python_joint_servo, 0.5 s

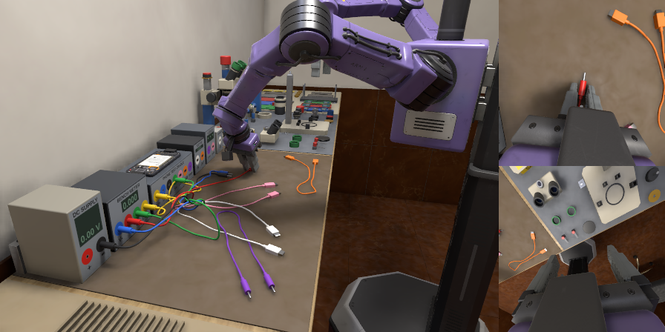R joints 139 39 61 106 94 104 -157, 447 -142 260, 0 0 -100, 0 -100 0, 94. L joints 127 47 23 99 -15 -51 -74, 498 248 18, -1 -47 -88, -100 2 0, 19. Torso joints 638. Base. Camera -35 1086 412, 50 -78 -37, -84 -54 0
right.servo_j([2.428, 0.674, 1.063, 1.845, 1.643, 1.813, -2.733])
right.gripper.move(0.094)
left.servo_j([2.213, 0.818, 0.396, 1.724, -0.270, -0.898, -1.300])
left.gripper.move(0.019)
torso.move(0.638)
base.move(0.000, 0.000, 0.000)

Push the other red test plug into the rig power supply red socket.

left.servo_j([2.212, 0.818, 0.397, 1.725, -0.271, -0.894, -1.301])
left.gripper.move(0.000)
